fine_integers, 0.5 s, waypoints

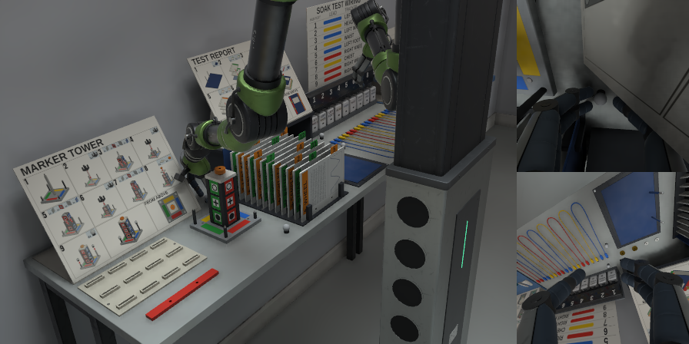R 336 -512 262, 29 -11 -95, 34 94 0, 50, tips 0 -34 145, 12 33 147, -12 33 147. L 571 18 15, 0 -21 -98, 100 0 0, 27, tips 0 23 145, 12 -21 146, -12 -21 146. Base. Camera -462 914 715, 61 -67 -43, -76 -65 -6
33587,-51186,26226,4854,27922,-804,4961,0,-3373,14537,1152,3278,14677,-1151,3317,14652,57143,1827,1513,21136,21085,-2172,2723,0,2289,14544,1152,-2138,14631,-1151,-2150,14635,0,0,0

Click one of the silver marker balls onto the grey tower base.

33555,-51189,26235,4853,27917,-807,4956,0,-3378,14532,1152,3290,14674,-1152,3240,14648,57139,1796,1441,21126,21081,-2162,1777,0,1789,14544,1151,-1738,14631,-1152,-1750,14635,3,0,0
